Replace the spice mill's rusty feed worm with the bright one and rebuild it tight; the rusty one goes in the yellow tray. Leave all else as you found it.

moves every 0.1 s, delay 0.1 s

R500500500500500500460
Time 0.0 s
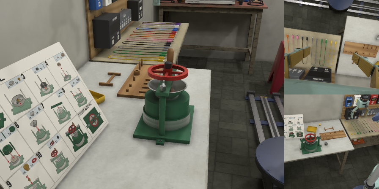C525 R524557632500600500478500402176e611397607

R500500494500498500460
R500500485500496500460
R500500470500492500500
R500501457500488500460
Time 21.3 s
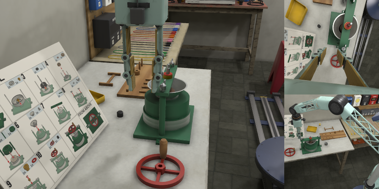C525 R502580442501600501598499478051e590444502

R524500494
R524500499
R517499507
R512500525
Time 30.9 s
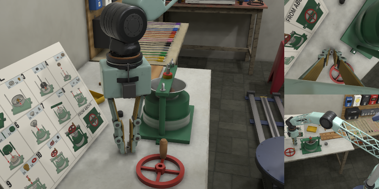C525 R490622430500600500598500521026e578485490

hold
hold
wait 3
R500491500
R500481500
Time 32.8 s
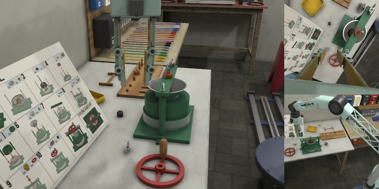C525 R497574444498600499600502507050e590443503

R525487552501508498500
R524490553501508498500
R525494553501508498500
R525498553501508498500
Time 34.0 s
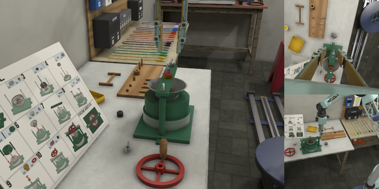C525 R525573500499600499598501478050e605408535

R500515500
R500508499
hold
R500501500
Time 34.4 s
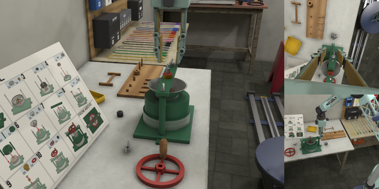C525 R525580500500600500598500479050e601412533

hold
hold
R498500505
R493500509
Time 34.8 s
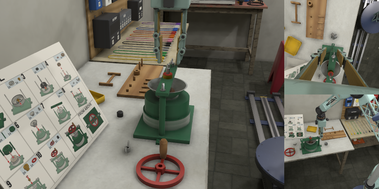C525 R524580500500600500598500479050e601412533

R484500510
R476500507
R477500502
R482500494500501501500
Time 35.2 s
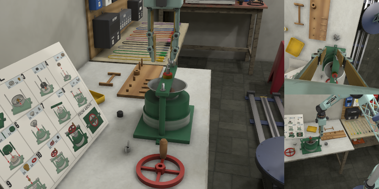C525 R518580503501600500598499479050e598414535

R488500475
R490501460
R496501464
R505500478
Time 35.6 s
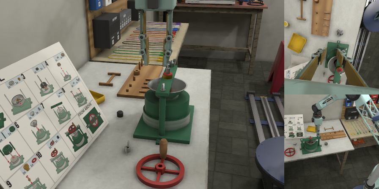C525 R512581492501600500598499478050e595419530

R516500490
R524500494
R523500499
R517499507
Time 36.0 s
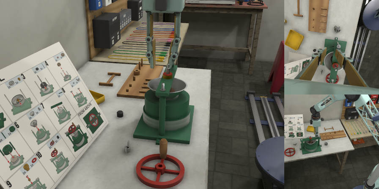C525 R520581488499600500598501478048e599416526

R512500525
R510500540
R504500538
R496500522
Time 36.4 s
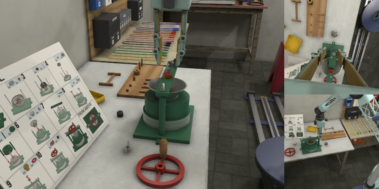C525 R524581499499600499597501478050e601412531

R484500509
R475500506
R476500501
R483501493
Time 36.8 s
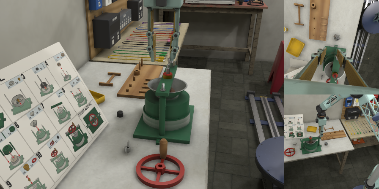C525 R518580503500600499598500478050e598414535

R488500475
R490500461
R495501464
R504501478
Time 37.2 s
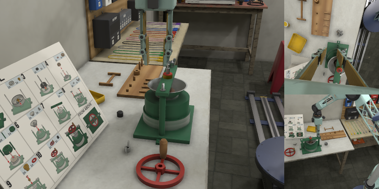C525 R513580493501600500598499478050e595419530

R516500489
R524499494
R524499499
R517500507
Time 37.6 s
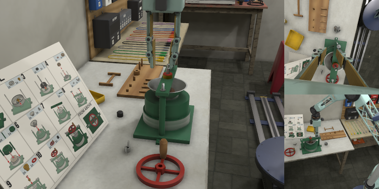C525 R520580488499600500598501478049e600416526

R512500525
R510500539
R504499536
R495500521
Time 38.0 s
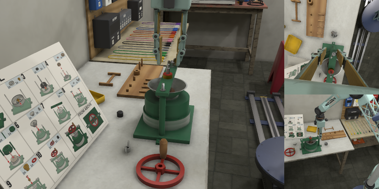C525 R524580499499600500597501478050e601412531

R483501510
R476500507
R477500501
R484500496
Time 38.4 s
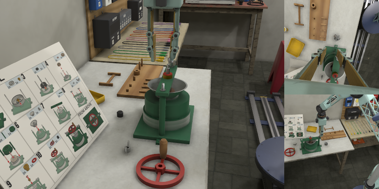C525 R517580503501600499598499478050e597415535

R492500495
hold
hold
hold
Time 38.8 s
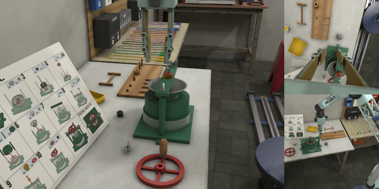C525 R515580502500600500598500478050e596417534

R496500480
R493500462
R496501462
R504500478
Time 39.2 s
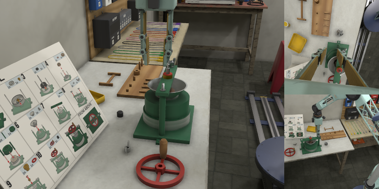C525 R513581491500600501598500478050e595420528

R516500490
R524500494
R523500499
R516499507
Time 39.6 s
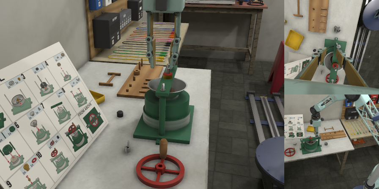C525 R519581488499600500598501478049e598418526

R512500525
R510500539
R504500536
R495499521
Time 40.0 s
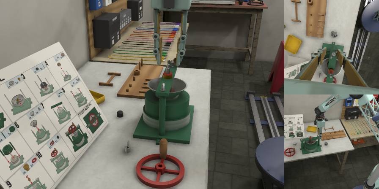C525 R524580500499600499597501478050e601412533

R484500510
R476500507
R476501501
R482501492
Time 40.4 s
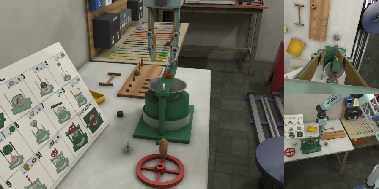C525 R518580503500600500598500478050e598414535

R488500475
R490500461
R496500464
R505500478
